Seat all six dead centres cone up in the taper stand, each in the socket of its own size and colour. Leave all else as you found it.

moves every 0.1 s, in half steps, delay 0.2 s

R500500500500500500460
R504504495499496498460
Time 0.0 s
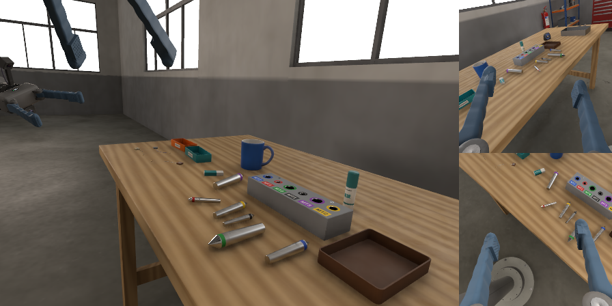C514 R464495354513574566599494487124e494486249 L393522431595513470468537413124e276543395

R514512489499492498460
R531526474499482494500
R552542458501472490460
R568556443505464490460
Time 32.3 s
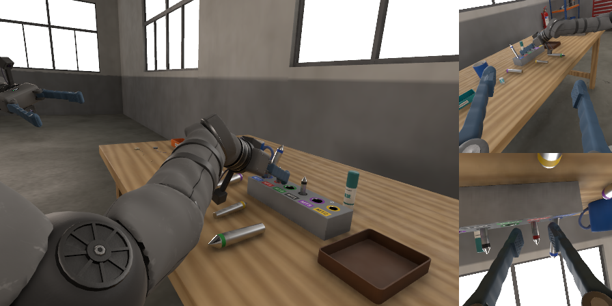C514 R531553410559545567425499566042e478534283 L393522431595513470468537413124e276543395

R425492370477516524500e501506431
R429508368475520525500e496508441
R433520370474520526500e493510448
R436536375475520525500e489512453
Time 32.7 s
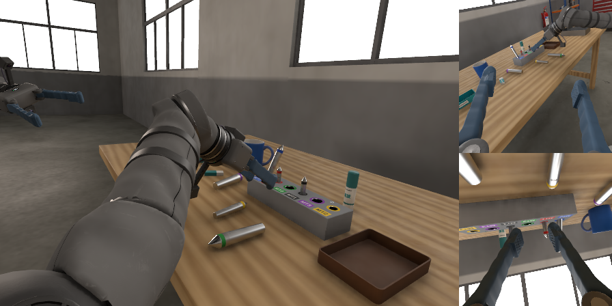C514 R519551389558558557431498572042e478535270 L393522431595513470468537413124e276543395

R441540388477518524500
R455538413481516519500
R469528439487512513500
R484516467
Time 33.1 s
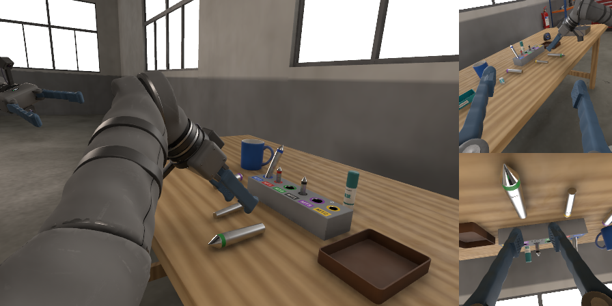C514 R508556368554573543439498580042e476538261 L393521431595513470468537413124e276543395

hold
hold
R500502500498500501500
hold
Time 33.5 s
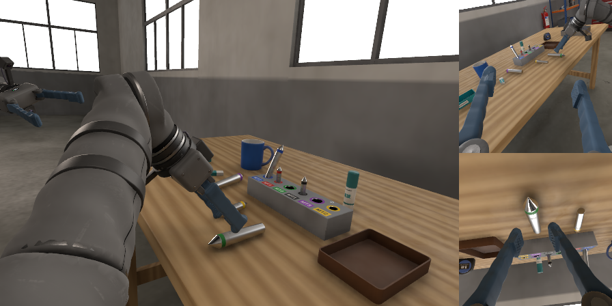C514 R505559362553576537443499582042e475538260 L393522431595513470468537413124e276543395

R501502502
R505514504
R511528507
R516544511
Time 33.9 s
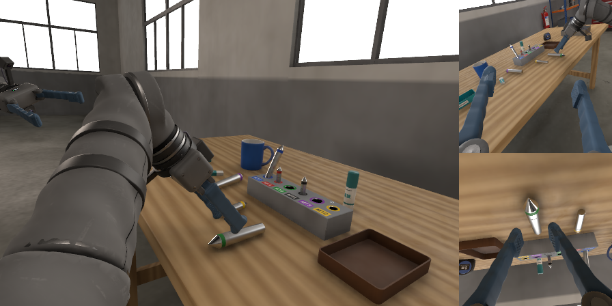C514 R505559362552577537443500582042e475538260 L393522431595513470468537413124e276543395

R520548513499500498500
R515542512
R511530507
R507518503500500500500
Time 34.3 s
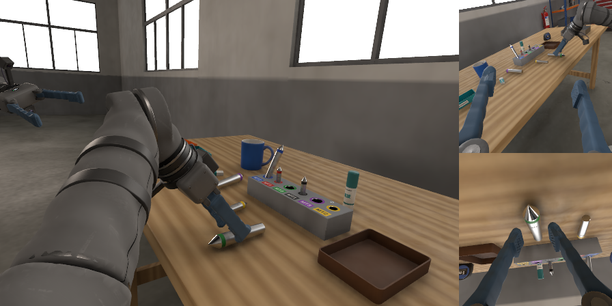C514 R508566364553577536443500582042e474540261 L393522431595513470468537413124e276543395

hold
hold
hold
R500502500500500500460
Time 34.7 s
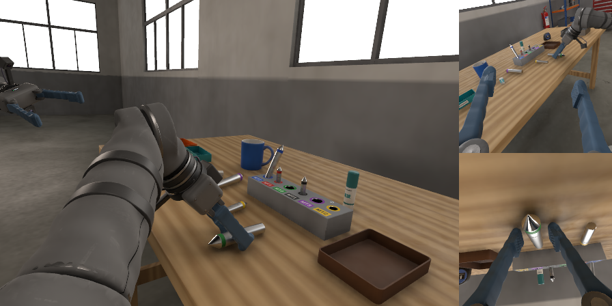C514 R509569365553577537443500582042e473541261 L393522431595513470468537413124e276543395

R500502500500500500460
R500502500500500500460
R502502499500500500466
hold
hold
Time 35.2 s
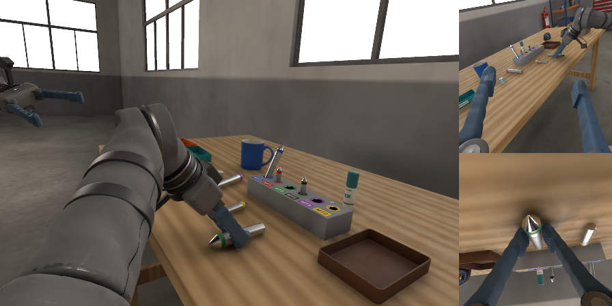C514 R509569365552577537443500582022e473541260 L393522431595513470468537413124e276543395

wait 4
R500494500
R501484502497500499500
R502468503496498498500
R504450507494492494500
R507438512486482490500
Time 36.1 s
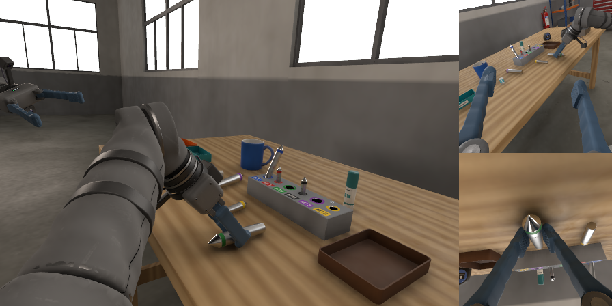C514 R509567365552577536442501582022e474540261 L393522431595513470468537413124e276543395

R513432520479470482500
R518438529468458475500
R522448531463450471500
R524458535459446469500
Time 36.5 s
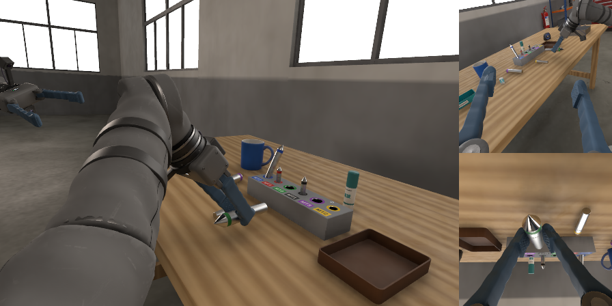C514 R511557368554576536431516571022e479534266 L393522431595513470468537413124e276543395

R524466535459444469500
R525470536458444467500
R526470533456444468500
R524472535456444468500
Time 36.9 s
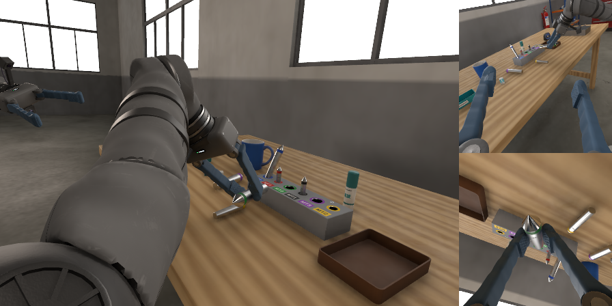C514 R516551374556575535418544538022e484526272 L393522431595513470468537413124e276543395

R524472535455446469500e522450531
R524476535455446469500e520452532
R525476536454446468500e517452532
R526480533454446468500
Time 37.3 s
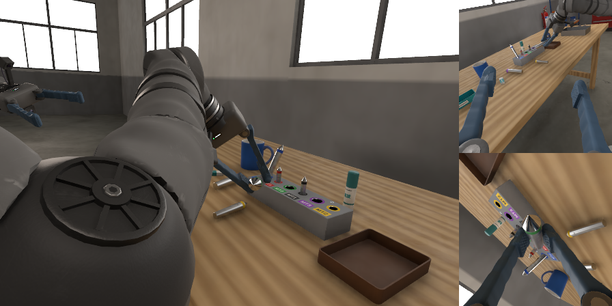C514 R520546380559573534423564496022e488518277 L393522431595513470468537413124e276543395

R524480535454446468500
R524482535455448469500
R525482536453448470500
R527484535453448470500
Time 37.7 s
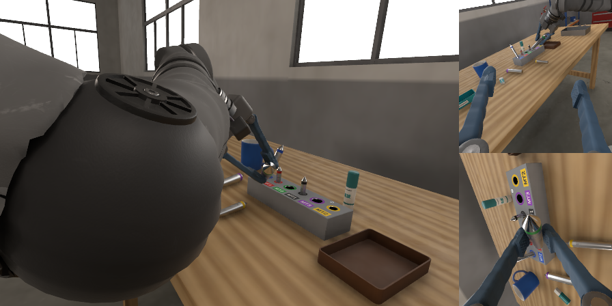C514 R524543386562571533444569454022e490511283 L393522431595513470468537413124e276543395

R525486536450448470500
R524488535450448470500
R522490536450448470500
R524490535451448471500
